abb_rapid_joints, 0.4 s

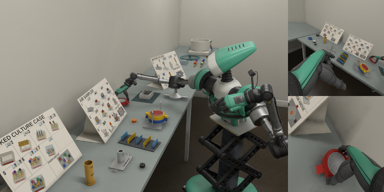R joints 44 69 -10 68 72 -66 -12, 562 -607 24, 1 0 -100, 100 -10 1, 96, tips 16 -8 124, 21 112 120, 4 112 122, -13 108 121, -28 106 100. L joints 32 59 41 120 110 -96 56, 376 296 317, -1 -82 -57, -100 1 0, 68, tips 15 9 124, 15 -103 125, 6 -44 74, -10 -40 66, -21 -39 60. Torso joints 175. Base. Camera 1202 1235 828, -38 -85 -36, -91 42 -1
T_ROB_R: MoveAbsJ [43.8,68.8,-10.5,68.1,72.0,-66.3,-12.2], vmax, fine, tool0;
T_ROB_R: g_MoveTo 96.0;
T_ROB_R: Set_thumb [16.0,-8.2,123.5];
T_ROB_R: Set_index [21.4,112.2,119.6];
T_ROB_R: Set_middle [3.8,112.4,121.6];
T_ROB_R: Set_ring [-13.0,108.4,120.7];
T_ROB_R: Set_little [-28.1,106.2,100.4];
T_ROB_L: MoveAbsJ [31.8,59.1,40.6,119.7,109.9,-96.3,56.3], vmax, fine, tool0;
T_ROB_L: g_MoveTo 67.9;
T_ROB_L: Set_thumb [15.0,9.5,123.8];
T_ROB_L: Set_index [14.6,-103.0,124.5];
T_ROB_L: Set_middle [6.2,-43.8,73.9];
T_ROB_L: Set_ring [-10.1,-40.1,65.9];
T_ROB_L: Set_little [-21.2,-38.9,59.6];
Set_torso [174.9];
Set_base [0.0,0.0,0.0];

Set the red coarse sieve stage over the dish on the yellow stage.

T_ROB_R: MoveAbsJ [40.4,71.0,-8.7,71.8,73.4,-66.3,-9.8], vmax, fine, tool0;
T_ROB_R: g_MoveTo 90.4;
T_ROB_R: Set_thumb [14.1,19.0,126.5];
T_ROB_R: Set_index [19.5,100.0,123.6];
T_ROB_R: Set_middle [4.8,101.4,123.6];
T_ROB_R: Set_ring [-12.0,101.4,122.6];
T_ROB_R: Set_little [-28.0,106.3,100.3];
T_ROB_L: MoveAbsJ [31.8,58.9,40.8,119.7,109.9,-96.5,56.3], vmax, fine, tool0;
T_ROB_L: g_MoveTo 67.6;
T_ROB_L: Set_thumb [14.9,9.6,124.1];
T_ROB_L: Set_index [14.6,-103.0,124.6];
T_ROB_L: Set_middle [6.2,-43.5,73.5];
T_ROB_L: Set_ring [-10.2,-40.1,65.7];
T_ROB_L: Set_little [-21.5,-38.7,59.7];
Set_base [0.1,-0.1,0.0];
